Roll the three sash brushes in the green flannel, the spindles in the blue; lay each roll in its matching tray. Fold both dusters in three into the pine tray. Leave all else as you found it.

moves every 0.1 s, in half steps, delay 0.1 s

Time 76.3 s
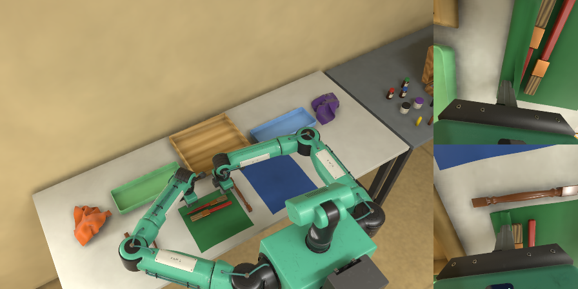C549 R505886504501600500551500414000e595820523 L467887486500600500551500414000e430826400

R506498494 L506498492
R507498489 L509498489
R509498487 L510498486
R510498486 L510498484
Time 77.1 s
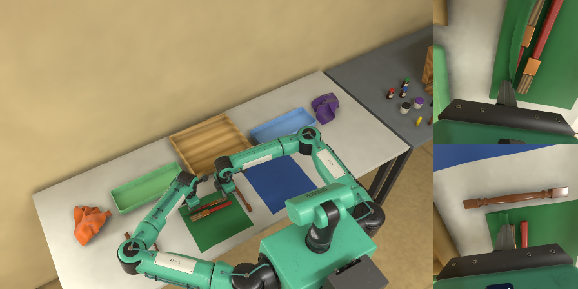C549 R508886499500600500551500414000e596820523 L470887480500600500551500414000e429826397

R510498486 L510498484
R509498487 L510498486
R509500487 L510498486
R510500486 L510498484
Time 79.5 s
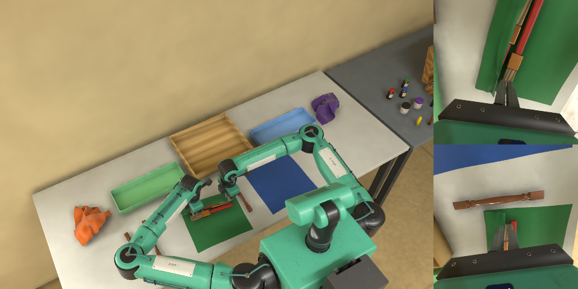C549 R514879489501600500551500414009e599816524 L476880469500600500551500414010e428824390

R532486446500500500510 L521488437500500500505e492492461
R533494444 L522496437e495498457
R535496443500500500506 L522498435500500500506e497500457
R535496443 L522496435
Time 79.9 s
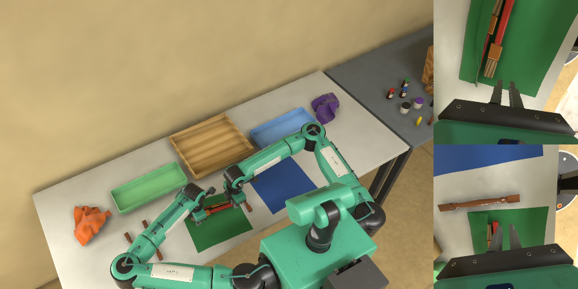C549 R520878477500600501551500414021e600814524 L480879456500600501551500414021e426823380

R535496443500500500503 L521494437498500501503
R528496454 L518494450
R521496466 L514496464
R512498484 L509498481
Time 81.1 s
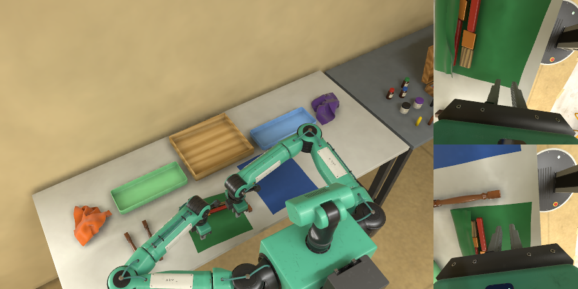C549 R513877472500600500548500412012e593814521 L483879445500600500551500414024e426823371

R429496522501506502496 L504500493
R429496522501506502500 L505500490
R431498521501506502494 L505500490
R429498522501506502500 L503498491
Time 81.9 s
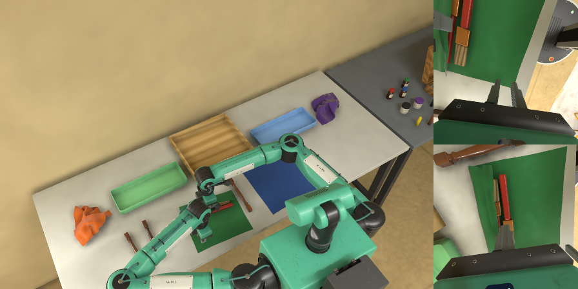C549 R482878480500600499542499409000e573817509 L484879441500600500551500414024e426823369

R428506510 L505500490
R431512506 L504500493
R437518507 L504498493
R459526504 L505498494
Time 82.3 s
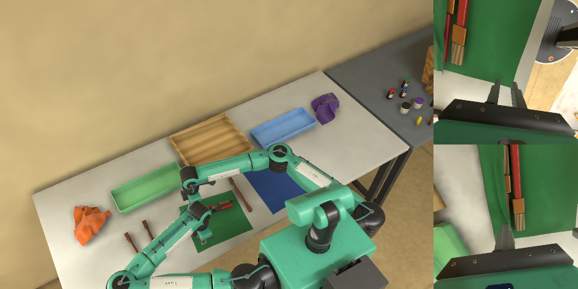C549 R468881482501600499541499409000e561820497 L484880440500600500551500414024e426823368

R484530501 L505498494
R500520500
hold
hold
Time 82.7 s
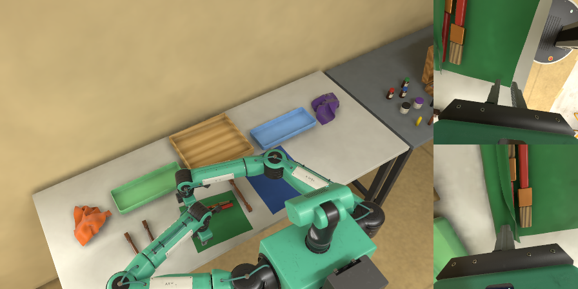C549 R467885482500600499542499409000e559823495 L485880439500600500551500414024e426823367

R501498498
hold
R505500494
R508502491
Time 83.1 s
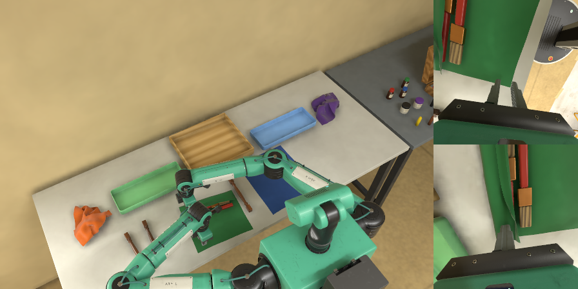C549 R467885481500600500542500409000e559823495 L484880439500600500551500414024e426824367

R513502488
R517502487
R519500486
R521498487
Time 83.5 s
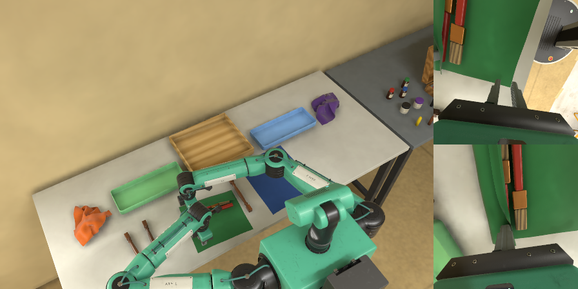C549 R470886479500600500542500409000e561823497 L484880439500600500551500414024e426824367

R522498489
R524498495
R524498503
R525498507
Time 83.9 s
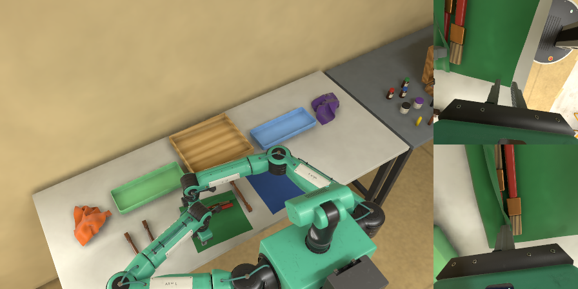C549 R474886478500600500542500409000e564822501 L484880439500600500551500414024e426824367

R523498508
R523498508
R523498508
R523498508
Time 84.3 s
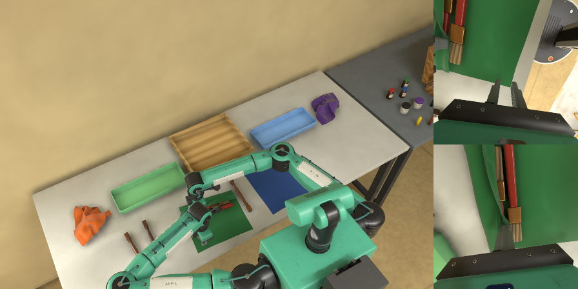C549 R479886480500600500542500409000e568822505 L484880439500600500551500414024e426824367

R523498508
R524498509
R523498508
R523498508
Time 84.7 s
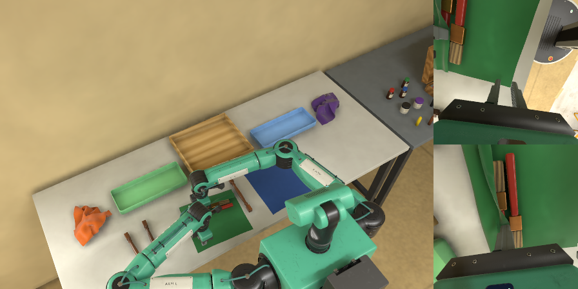C549 R483886482500600500542500409000e572822508 L484880439500600500551500414024e426824367

R523498508
R523498508
R523498508
R523498506
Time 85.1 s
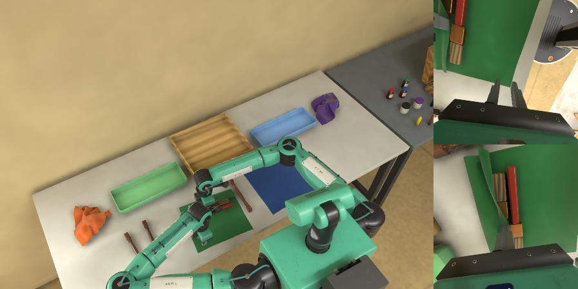C549 R488886484500600500542500409000e576821511 L484880439500600500551500414024e426824367

R523498508
R523498508
R523498508
R523498508
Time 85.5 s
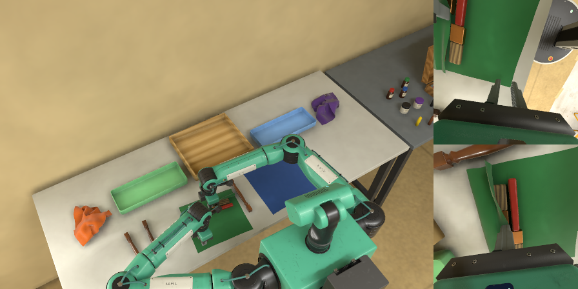C549 R491886485500600500542500409000e580821514 L484880439500600500551500414024e426824367

R520498504
R516498504
hold
hold
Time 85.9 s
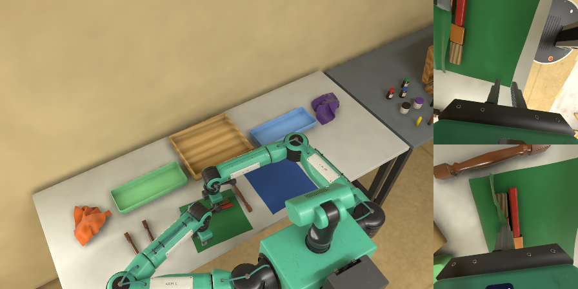C549 R494886487500600500542500409000e582821516 L484880439500600500551500414024e426824367

hold
R506498500
R511498503
R518498505
R523498506
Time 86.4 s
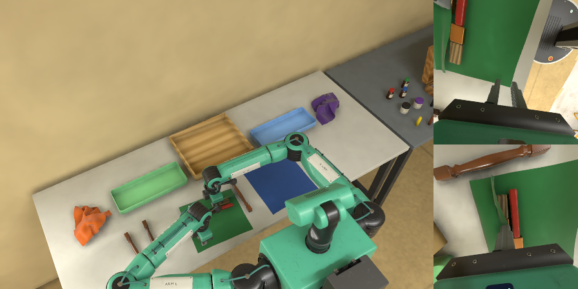C549 R496886487500600500542500409000e584821517 L484880439500600500551500414024e426824367

R525498507
R525498507
R525498507
R525498507
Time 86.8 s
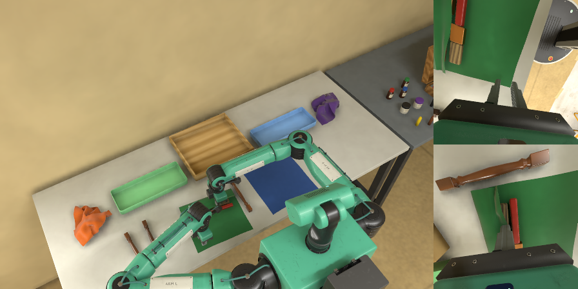C549 R501886489500600500541500409000e588820519 L484880439500600500551500414024e426824367

R525498505
R523498508
R523500508
R525500507
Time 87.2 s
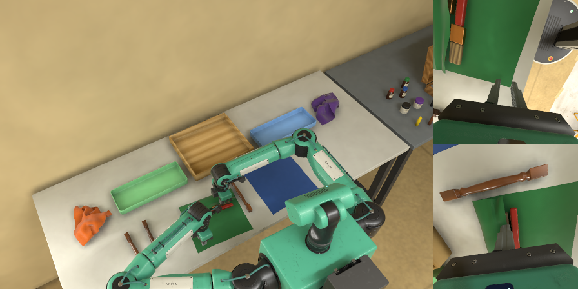C549 R505886491499600500542500409000e593820521 L484880439500600500551500414024e426824367

R525498505
R525498505
R525498507
R525498507
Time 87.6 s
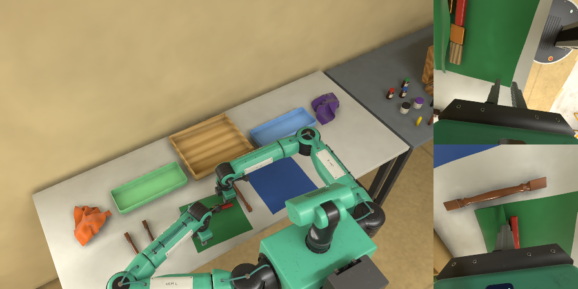C549 R510886492499600500542500409000e597820523 L484880439500600500551500414024e426824367

R525498505
R525498505
R525498507e519494507
R523498508
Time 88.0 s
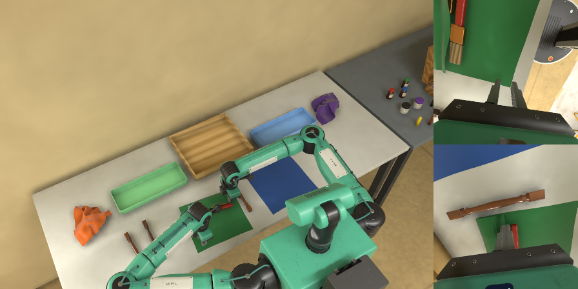C549 R515886493499600500542500409000e602819525 L484880439500600500551500414024e426824367

R520498504
R515498502
hold
hold
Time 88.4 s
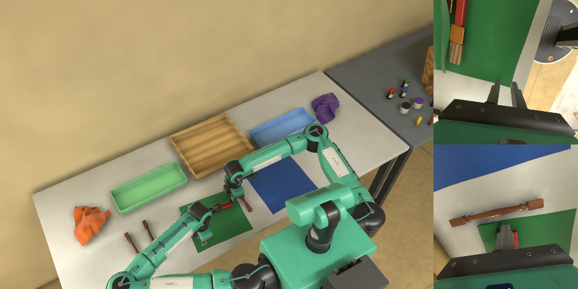C549 R517886494499600500542500409000e604819526 L484880439500600500551500414024e426824367

hold
R505484496
R509470489499500498510
R514466471500500500507
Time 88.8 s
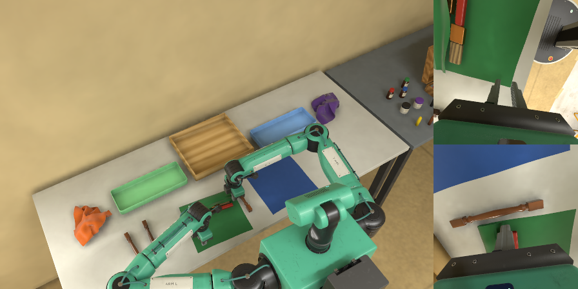C549 R518883494500600500541500409009e604817526 L484880439500600500551500414024e426824367

R518474450
R523484439500500500506
R523492432498500499512
R525498430
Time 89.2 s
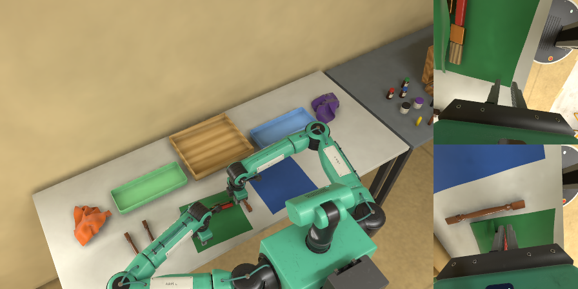C549 R522879482500600500542500409016e603815526 L484880439500600500551500414024e426824367

R525498430500498500505
R525498430500498500500
R523498432500500500503
R519498446
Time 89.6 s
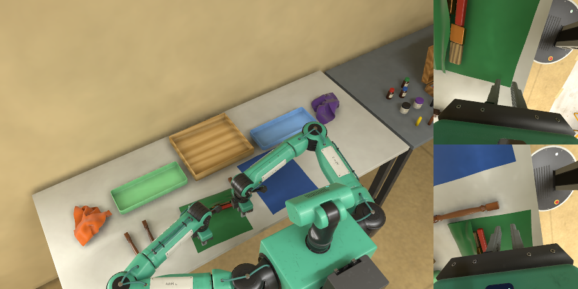C549 R527879467500600500542500409024e599814524 L484880439500600500551500414024e426824367

R513498460
R508500479
hold
R504498499
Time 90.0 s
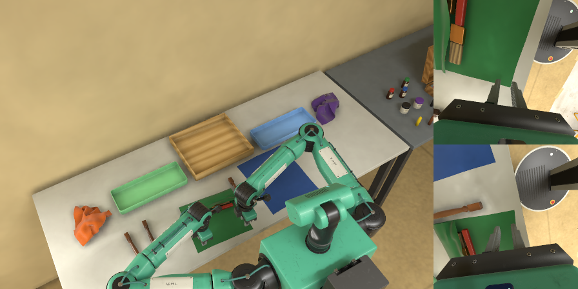C549 R528879462500600500542500409024e597814523 L484880439500600500551500414024e426824367

hold
R504500499 L502500499
R503506497e498498499 L503506497500502500500
R505512494500498500497 L505512496500504500497
R505518490 L506522494502506499500
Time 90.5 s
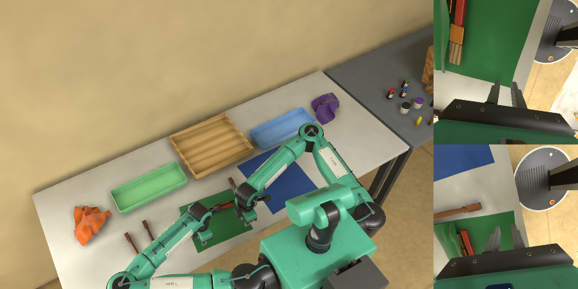C549 R528881461500600500543500409021e597814523 L485881439500600500550500413023e426824367

R507524488500500500500 L506528494502506501497
R507528488 L506532492501506502500
R507528489 L506530494500506500500
R505524494 L507526496
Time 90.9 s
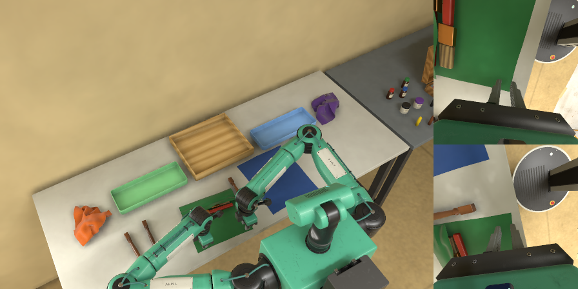C549 R529887459500600500543500409021e595818523 L485888438500600500546500411020e426827366

R503518497 L504518499
hold
hold
R502498501
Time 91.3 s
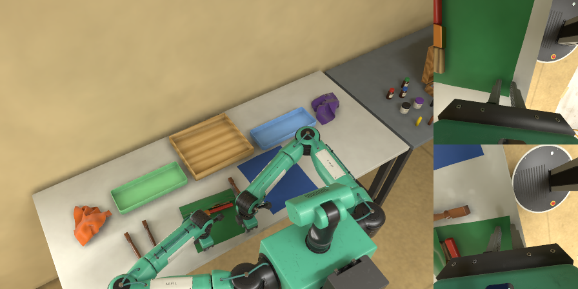C549 R529889459500600500543500409021e595819522 L486891438500600501546500411020e426828366

hold
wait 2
L502500499
R504502499 L502502499
R504504499 L504502499
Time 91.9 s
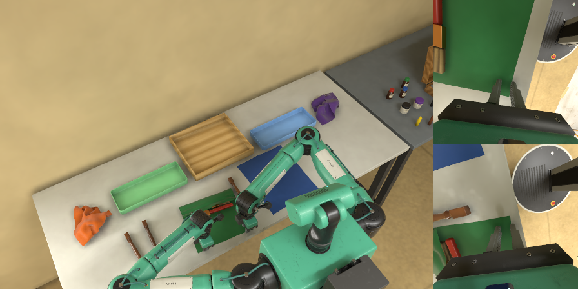C549 R530890459500600500542500409021e595819523 L486891438500600501546500411020e426828366

R502504499 L504504499
R502504499500500500497
R502504499500500500496
R502504499499500498505 L502502499500500500496
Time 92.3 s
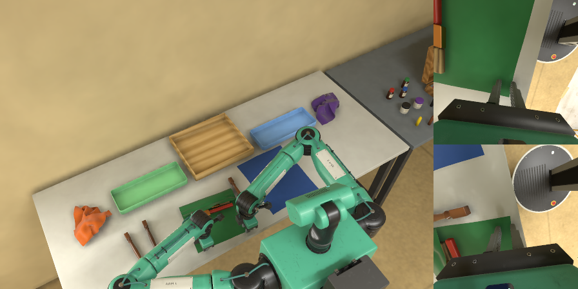C549 R529890459500600500542500409017e595819523 L486891438500600501546500411020e426828366

R502504501 L501502502
R501504502500500500497 L499502502500500500495
R501504504 L499502504
R501502504500500500497 L499502504500500500497
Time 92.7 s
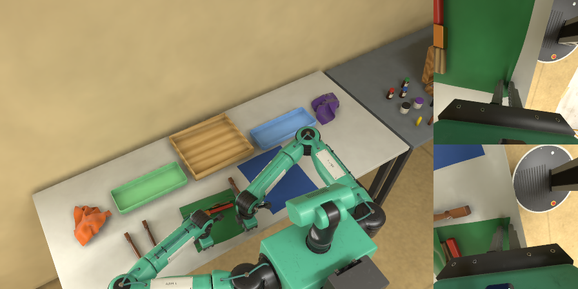C549 R529890459500600500542500409012e595819523 L485891438500600500546500411012e426828367

R499502504 L499502504
R499504504499500498497 L499502504500500500497
R501504504 L499502504
R501502504500500500495
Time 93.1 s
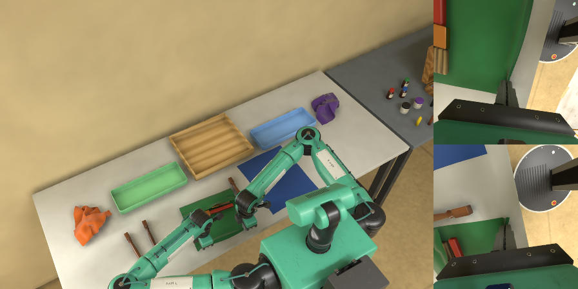C549 R529889460501600500542499409002e595819523 L485891439501600500545500411002e426828367

L501502502
R502504501
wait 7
L500504500
hold
L500502500
hold
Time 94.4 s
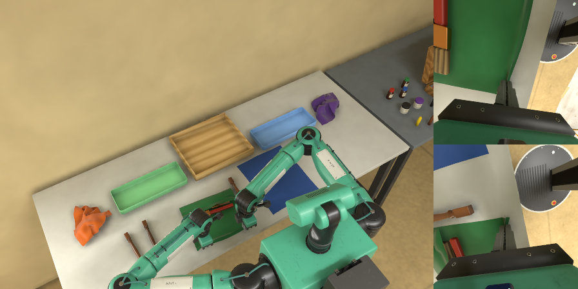C549 R529889461500600500542499409002e596819523 L485891439501600500545500411002e426828367

hold
hold
R504502499
hold
R502504499
hold
hold
L502504499
hold
L502502499
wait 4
L502504499
hold
L502502499
hold
hold
hold
R504502499
L502504499
R502504499
L502502499
hold
hold
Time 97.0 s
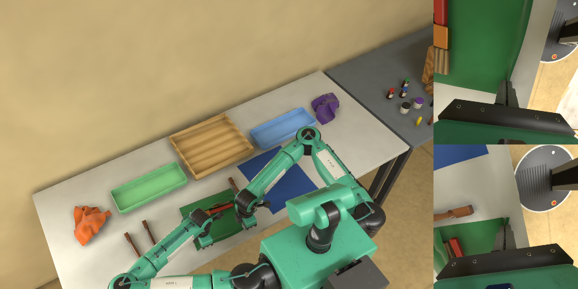C549 R529889461500600500542499409002e596819523 L485891439500600500545500411002e426828367

hold
hold
L502504499
hold
L502502499
hold
hold
hold
hold
L502504499
hold
L502502499
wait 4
R502494501 L501494502
R501486504 L499486504501502502500
R499472509500502500500 L499472509501506502500
R497464511501504502500 L498462513500508500500
R496460514 L496460516498506501500
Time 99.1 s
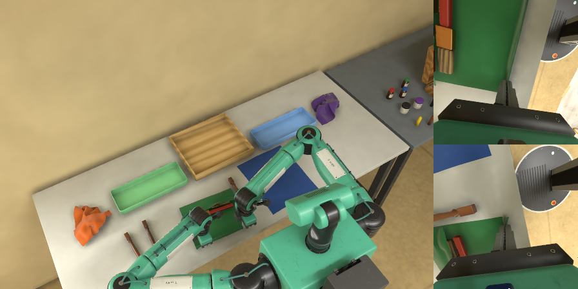C549 R528885462500600500541500409002e597817523 L484886441500600501542500409002e426826368

R495462516 L495462518
R494464521 L494464521500502500500
R492466521 L490464522
R492466521 L492464521
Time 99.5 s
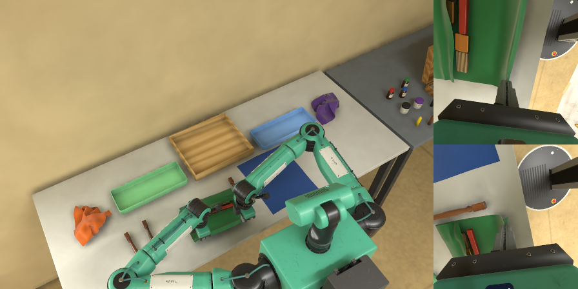C549 R526878466500600500541500409002e599813524 L482879445500600500541500409002e426824371

R492466521 L492466523
R492466523 L493468525
R491470524 L491470526
R490474528502502499500 L488472529
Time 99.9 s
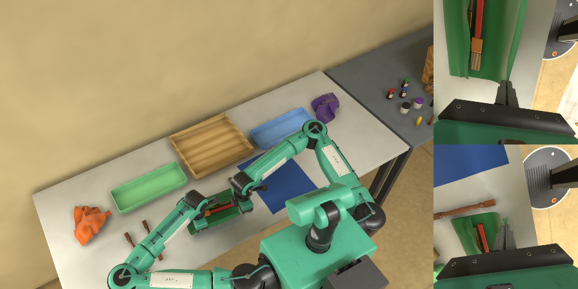C549 R524871471500600500541500409002e600810524 L480872450500600500541500409002e426822375

R488478531 L489476533
R487482531500500500500 L487482533e501488525
R487484533 L486484536
R489486533 L486486536
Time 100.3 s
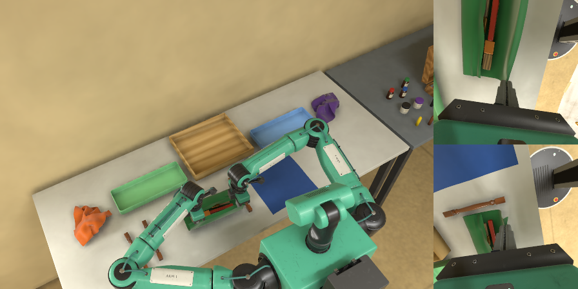C549 R521867478500600500540500409002e601807524 L477868457500600500541500409002e427819380

R489488533 L488488535
R488488535 L486488536
R486490536 L486490536
R485496534 L486494538
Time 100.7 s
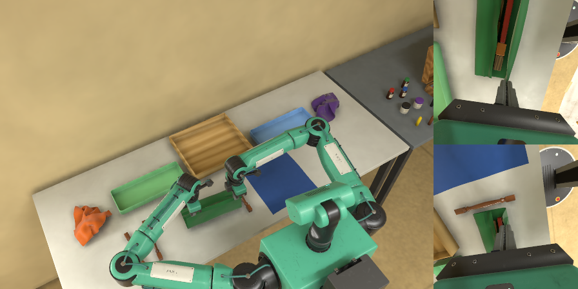C549 R518864486500600500540500409002e602807524 L473866466500600500541500409002e427819386

R487500533 L486498538
R488506535 L486504536
R488508535 L486508536
R487510533 L486510536e506498527
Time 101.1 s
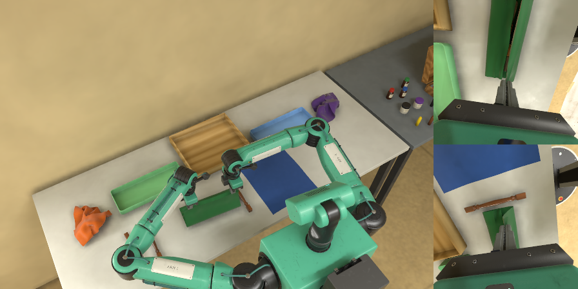C549 R515865493501600500540499409002e602808524 L470866473500600500541500409002e428820391

R487510533 L488512535
R489512533 L488512535
R488514531 L488514535
R490522528 L487518531
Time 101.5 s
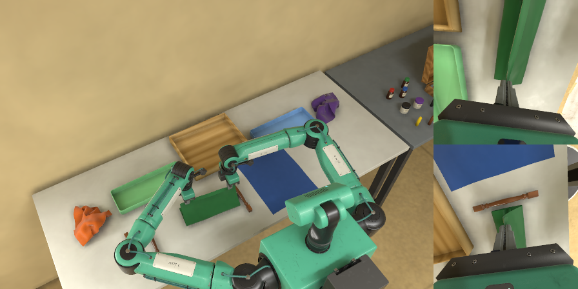C549 R511868500501600500540500409002e601811524 L466869481500600500541500409002e429820396

R490524528 L488522529
R491526526 L492526528
R491526526 L491528526
R492528523 L491528526
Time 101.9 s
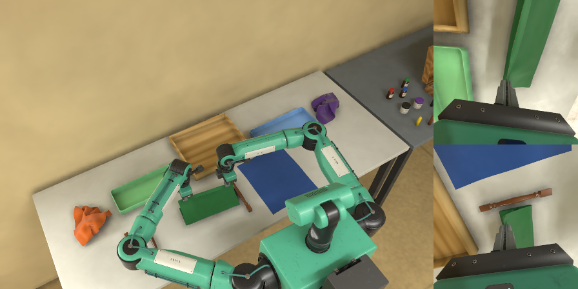C549 R508874507501600500540500408002e599815524 L463875488500600500541500409002e430823401

R492530521 L491528524
R492530521 L491530524
R494530521 L492530521
R496526516 L495526516
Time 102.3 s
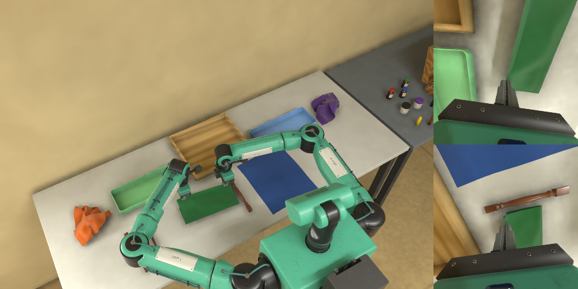C549 R506880511500600500540499408002e598819524 L461881493500600500541500409002e431826405

R499518511 L497518511
hold
R502500501
R502498499
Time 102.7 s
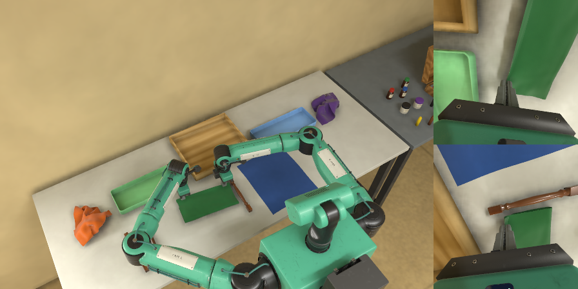C549 R506884513500600500540500408002e598820524 L460885495500600500541500409002e432827406

hold
L502498499
R502500501 L501500502
R501500504 L501500504
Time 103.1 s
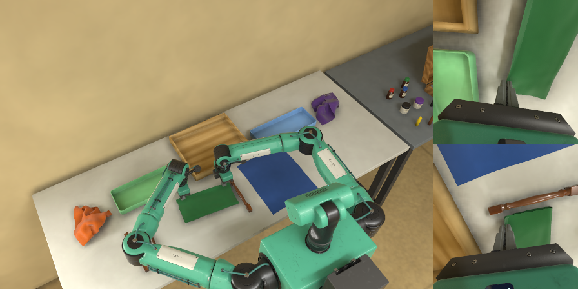C549 R506884513500600500540500408002e598820524 L460885495500600500541500409002e432827406

R499502509 L500500508
R497502509 L499502511
R497504511501500502500 L497504511
R497504509 L497504511
